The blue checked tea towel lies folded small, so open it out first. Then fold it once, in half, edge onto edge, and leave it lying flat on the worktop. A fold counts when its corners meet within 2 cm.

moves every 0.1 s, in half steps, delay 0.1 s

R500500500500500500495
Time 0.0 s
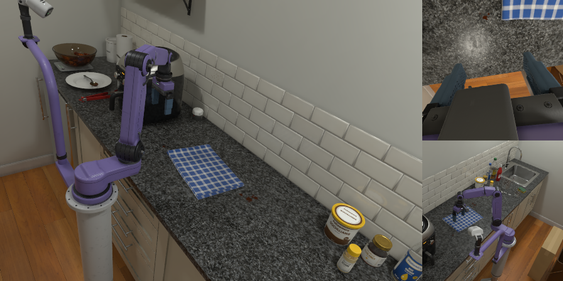C532 R476646538500600500563500422094e463576472

R507506492
R517516481500502500483
R535530462500504500500
R552544445500504500474
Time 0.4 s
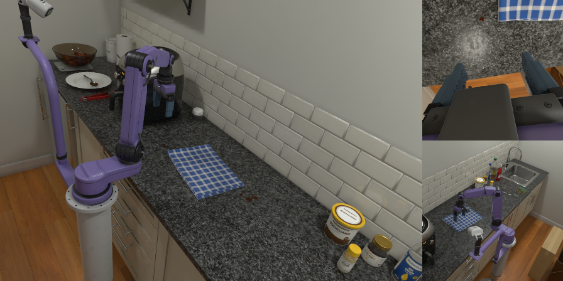C532 R478648535500600500562500422077e463576471

R560550436500506500500
R563554432500506500490
R565554430500506500500
R565554430500506500497
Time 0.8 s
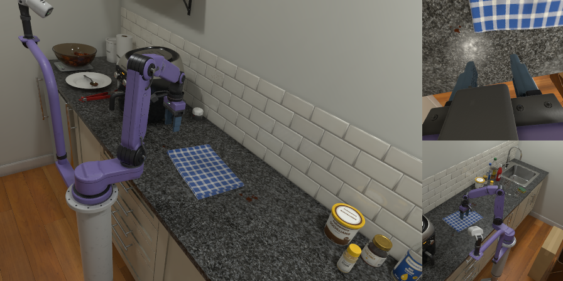C532 R492660521500600500559500419055e467576464

R563554432500506500500
R565554430500506500500
R565554430500506498500
R563554432498506498500
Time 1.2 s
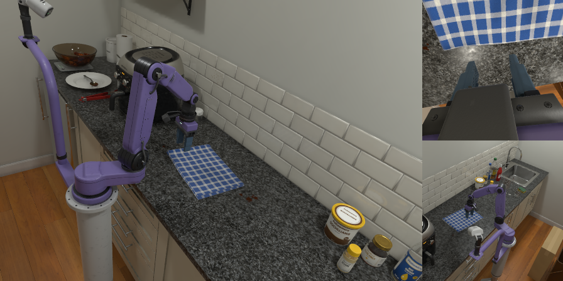C532 R507672505499600501555501416052e473576460

R563554432498506500500
R562554434500506500500
R552544445500506498500
R537530460
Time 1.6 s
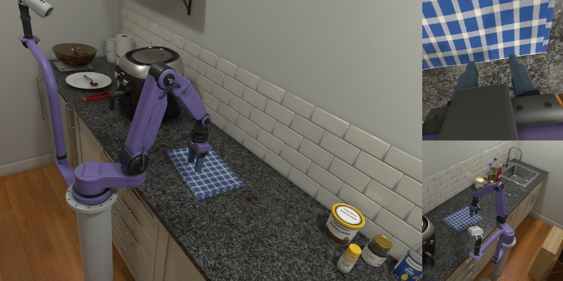C532 R520684491499600500551501414052e483579460

R522516477
R509506491
hold
hold
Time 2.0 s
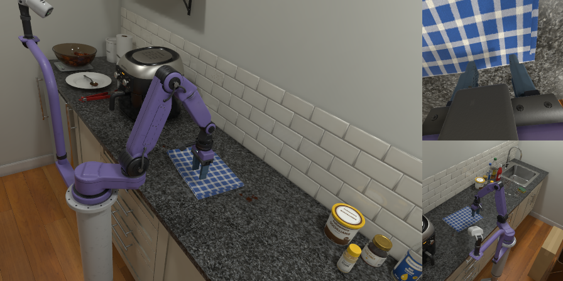C532 R524687486500600500550500414052e488580459

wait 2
R500508502
R500516502
R500526500
R500534500
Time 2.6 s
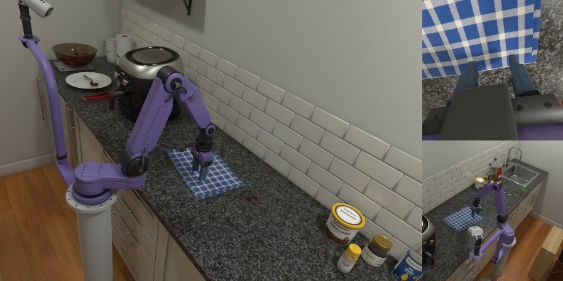C532 R524690487500600500550500414052e489581460

R500530500
R500520500
R500510500
hold
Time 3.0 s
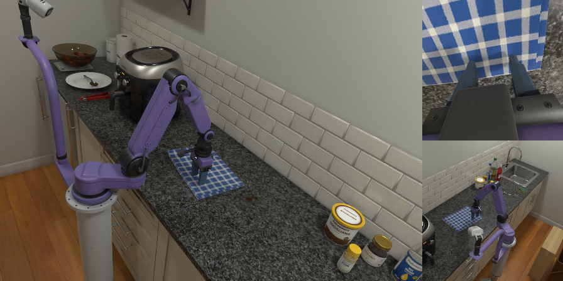C532 R524695487500600500550500414052e493583463

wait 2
R500504500
R500506500
R500508500
R500508500
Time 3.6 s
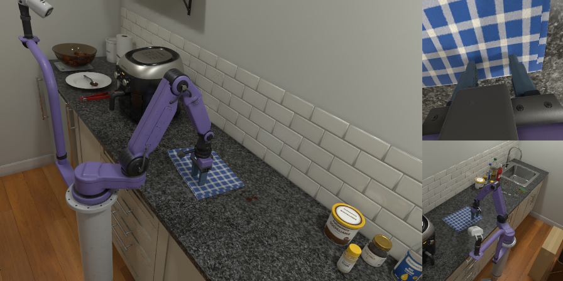C532 R524696487500600500550500414052e494583464

R500508500
R500508500
R500508500
R500508500
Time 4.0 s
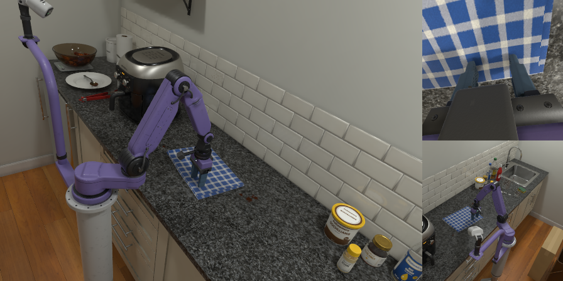C532 R525698487500600500550500414052e495584465

R500508500
R500508500
R500508500
R500508500
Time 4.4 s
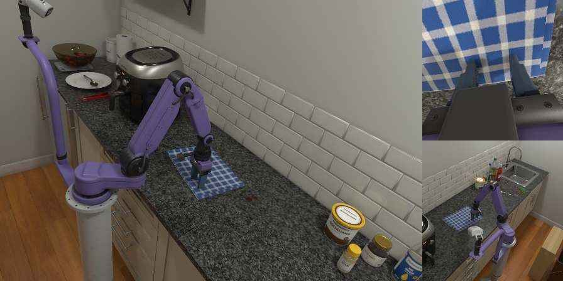C532 R525700487500600500550500414052e496585465

R500500500
hold
hold
hold
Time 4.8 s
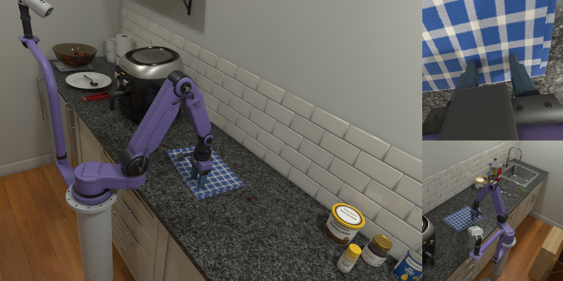C532 R524700487500600500550500414052e496585465

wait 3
R500502500
R500504498
R499506490
R500504476
R501504460500498500500
R501504450500496500500
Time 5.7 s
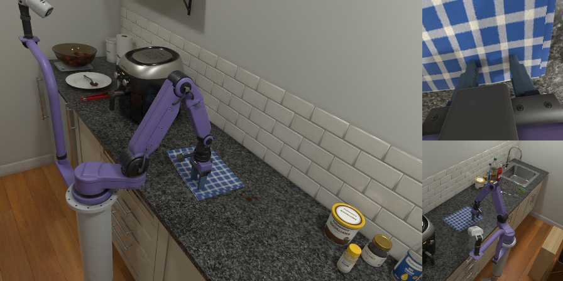C532 R524700485500600500550500414052e496585464

R502504444500496500500
R502504444500496500500
R502504444500496500500
R502504442500496500500
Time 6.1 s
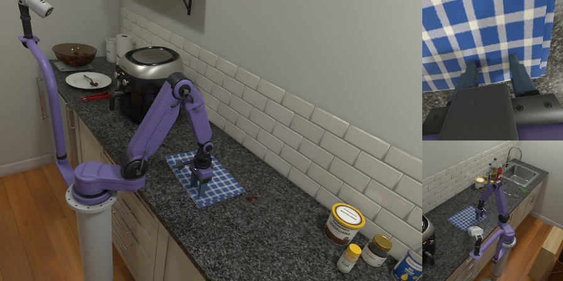C532 R525700472500600501553501415052e497583455

R502504442498496500500
R502504442498496500500
R502504442500496500500
R502504444500496500500
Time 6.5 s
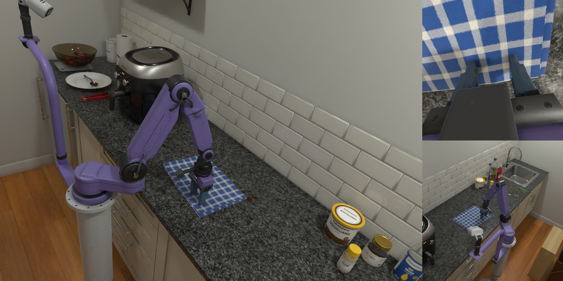C532 R526700460500600500556500417052e497583447

R502502444500496500500
R500504442500496500500
R500504444500496500500
R502502444498496500500
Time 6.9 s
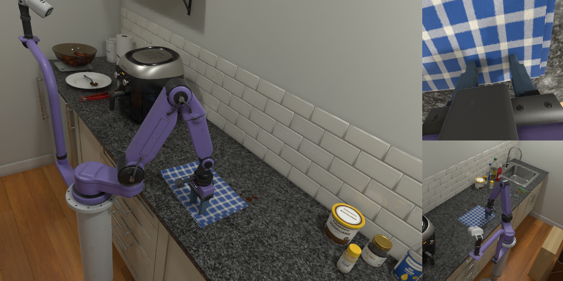C532 R526700448500600501558501419052e497582439

R502504442498494500500
R502504444
R502502446500496500500
R503502450500496500500
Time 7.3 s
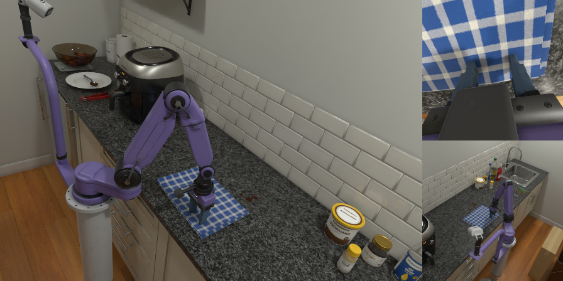C532 R527700437500600500561500421052e497582432

R502504464
R499504478
R499502488
hold
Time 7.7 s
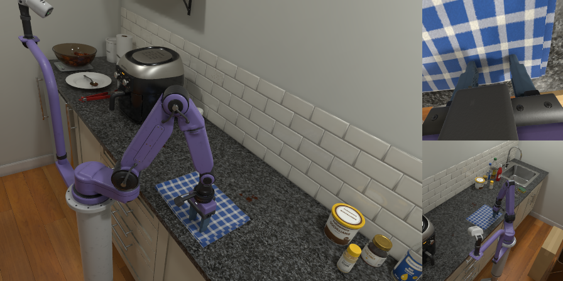C532 R527700431500600501562500422052e497582429

hold
R500494498
R502484500
R514474505
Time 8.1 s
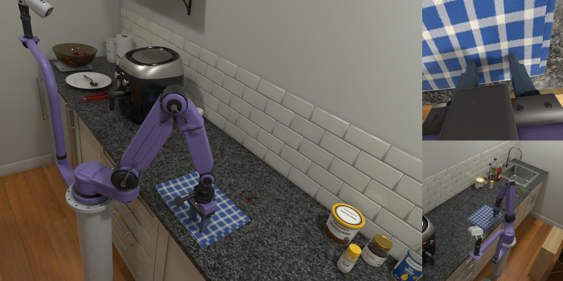C532 R527699430500600500562500422052e496582428

R529468510e489492515
R551472517
R567480524500500500503
R574484527
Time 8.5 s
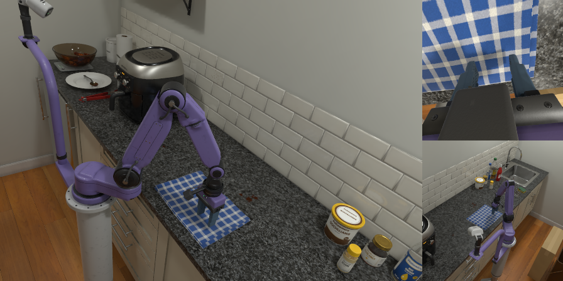C532 R536693433500600500562500422052e495581431

R572486527
R555492522
R535496512500500500500
R518496505
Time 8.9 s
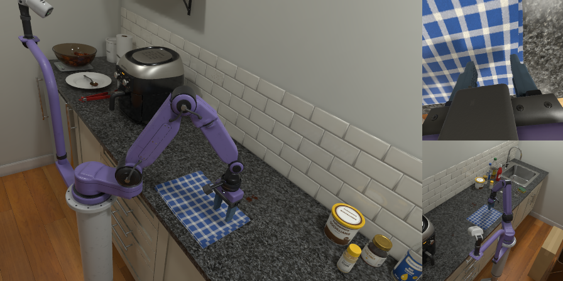C532 R549690438500600500562500422055e502584434

hold
R500500500
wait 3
R504512500
R506526500
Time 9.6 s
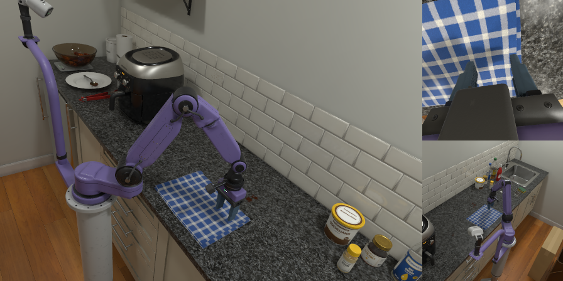C532 R550690439500600500562500422055e503585435

R508534499
R508538499500498500500
R506530500
R502518500
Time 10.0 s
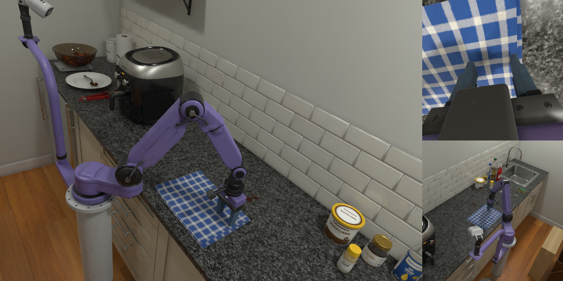C532 R552697439500600500563500422055e509588435

R500508500
hold
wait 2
R500502500
R500504500
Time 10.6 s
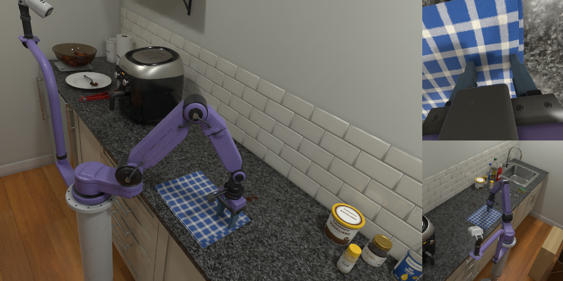C532 R552699439500600500563500422055e510590435

R500506500
R500508500500500500489
hold
hold
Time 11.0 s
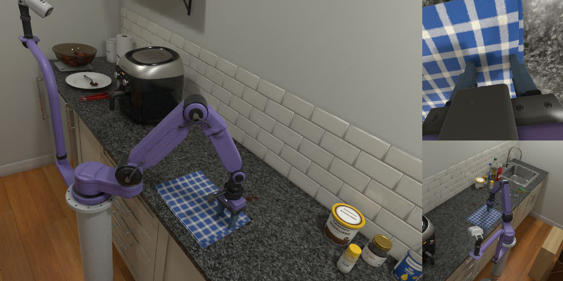C532 R552700439500600500563500422054e511590436

R498504500
hold
R498506502
R498506502500500502490
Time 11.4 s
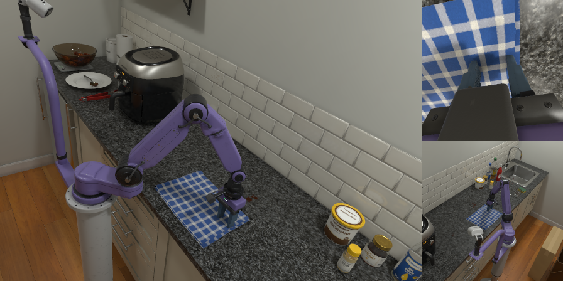C532 R552700439501600500563499422044e510590436

hold
R498508500500500502497
hold
R496506502502500500490
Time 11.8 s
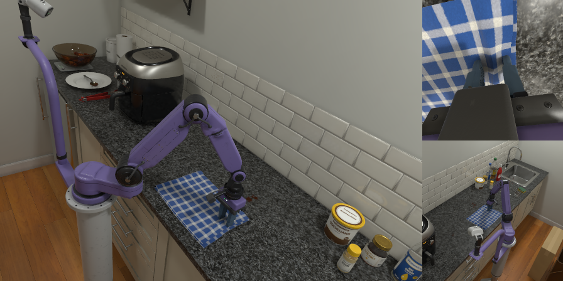C532 R553700439501600499563499422032e511590436

hold
R496506502502500502490
R498506500500500502490
R498508500500500502497
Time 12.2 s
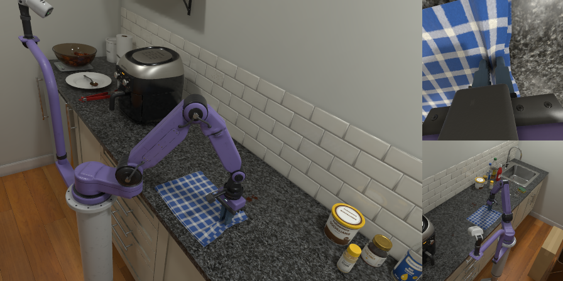C532 R552700439501600500563499422013e510590436

hold
R498506502502500502494
R498506502502500502494
hold
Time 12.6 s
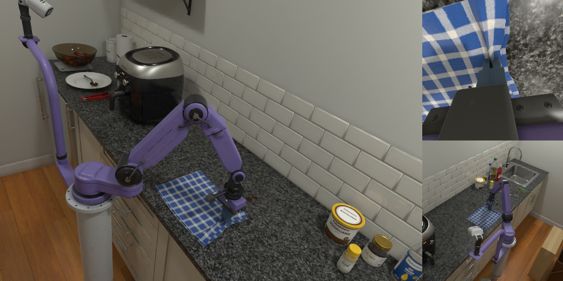C532 R553700439501600500563499422003e511590436

hold
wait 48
R496486504498500500500
R492464505496500498500
R489438513494500496500
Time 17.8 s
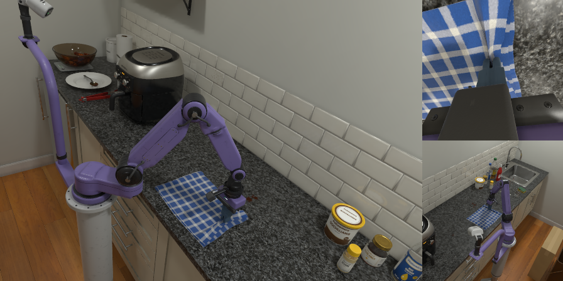C532 R552697439501600499563499422003e510589436

R485420521492500493500
R485430521492500495500
R487454515496500498500
R493478508498500498500
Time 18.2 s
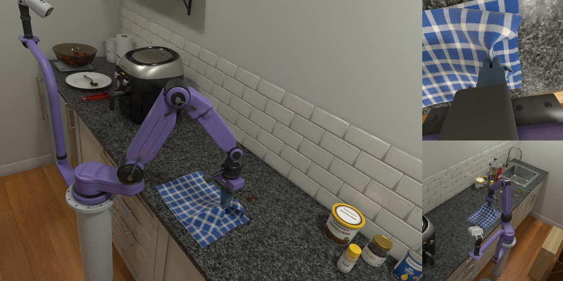C532 R549682443505600494563492423003e495581439

R498494502
hold
hold
R493486510
R485468521498500498500
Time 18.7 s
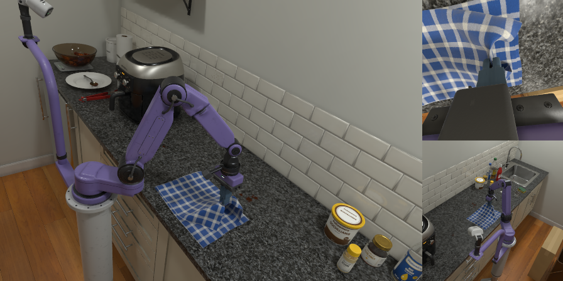C532 R548680444506600493563491422003e493580439

R473450538494500496500
R461438552492500495500
R452438563492500495500
R447442571492500495500
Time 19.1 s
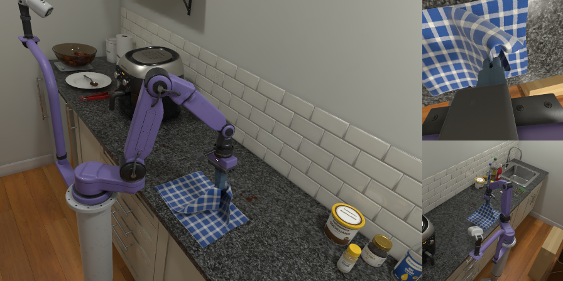C532 R541669453509599489562486423003e483577442

R443450572492500495500
R441460576492500495500
R439468578494500496500
R439472580494500496500
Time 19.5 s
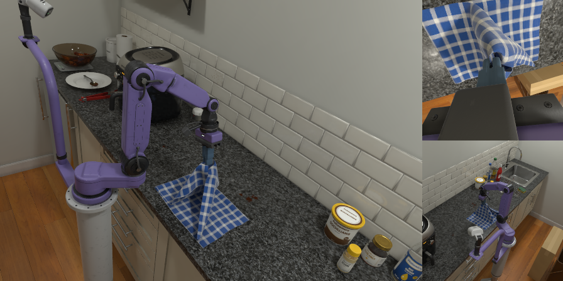C532 R526657472514598483561478424003e467575447

R436480582494500496500
R436486582492500495500
R436492582492500495500
R436498584494500496500
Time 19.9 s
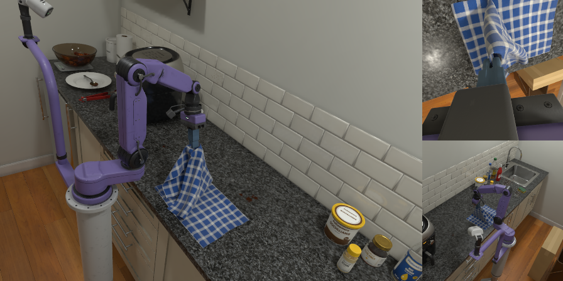C532 R513654488517596478561472426003e463575451

R436506584494500496500
R436512584494500496500
R436518582494500496500
R437524580494500496500
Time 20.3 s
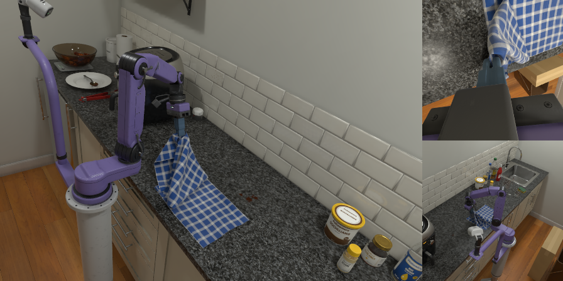C532 R499656506521594473559466427003e462575463

R439532578494500494500
R441538576492500493500
R443546574492500495500
R445554571494500496500
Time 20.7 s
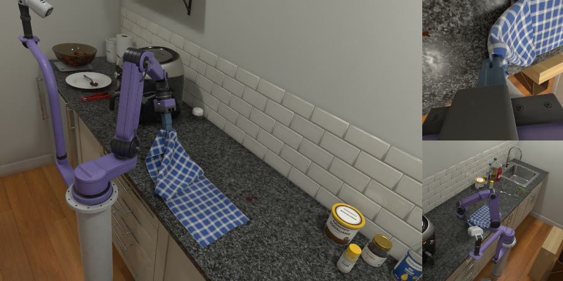C532 R485663523526591468557459429003e459577481

R452562563494500494500
R456566555494500494500
R465562544494500496500
R476556532496500498500
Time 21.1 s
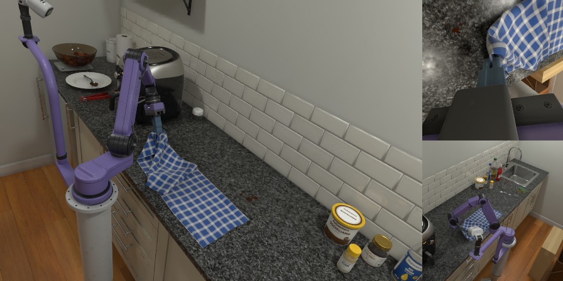C532 R474679537530588462555452432003e453586506

R484554523498500498500
R487552517
R489552513
R491550509
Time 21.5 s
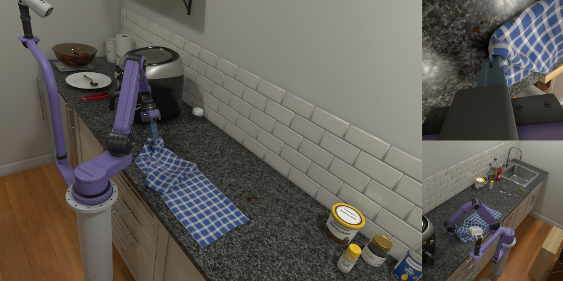C532 R471689541531587461554450432003e452592514

R496538506
R498524504
R498512502500500500500
hold
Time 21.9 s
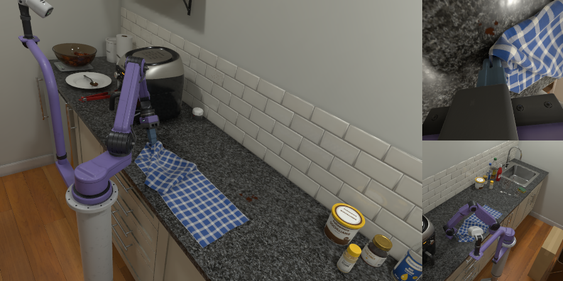C532 R470697543531587462554451432003e451596520

R500500500
hold
R500500500500500500519
hold
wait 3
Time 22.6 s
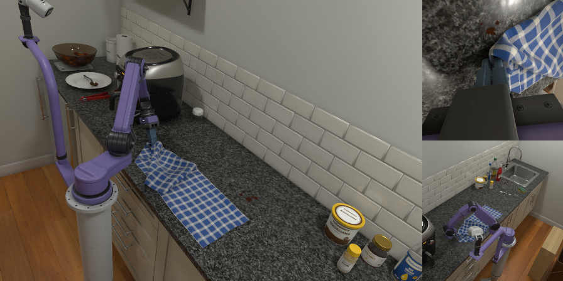C532 R470697543531587462554450432021e451597520

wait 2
R498492504
R493480510
R489468515
R487460517
